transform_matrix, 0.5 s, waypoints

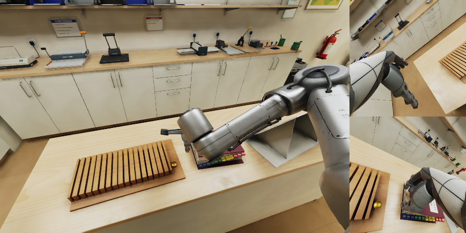R 526 -153 119, 0 -1 -100, 94 -33 0, 38, tips 14 23 134, 26 78 135, 7 77 135, -11 43 72. L 429 500 376, 0 0 -100, -100 -1 0, 104, tips 9 10 133, 25 -112 135, 6 -113 135, -11 -113 131. Base. Head -12 38. Camera 138 -16 585, 77 -17 -62, -21 -98 0
right matrix: 0.333 0.943 -0.001 0.526 0.943 -0.333 -0.009 -0.153 -0.009 0.002 -1.000 0.119; gripper: 0.038; thumb: 0.014 0.023 0.134; index: 0.026 0.078 0.135; middle: 0.007 0.077 0.135; ring: -0.011 0.043 0.072
left matrix: 0.005 -1.000 -0.004 0.429 -1.000 -0.005 -0.004 0.500 0.004 0.004 -1.000 0.376; gripper: 0.104; thumb: 0.009 0.010 0.133; index: 0.025 -0.112 0.135; middle: 0.006 -0.113 0.135; ring: -0.011 -0.113 0.131
base: 0.000 0.000 0.000
head: -0.211 0.662

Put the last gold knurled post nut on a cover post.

right matrix: 0.057 0.998 0.003 0.508 0.998 -0.057 -0.003 -0.115 -0.003 0.003 -1.000 0.072; thumb: 0.014 0.024 0.134
left matrix: 0.005 -1.000 -0.003 0.429 -1.000 -0.005 -0.001 0.500 0.001 0.003 -1.000 0.378
head: -0.212 0.662
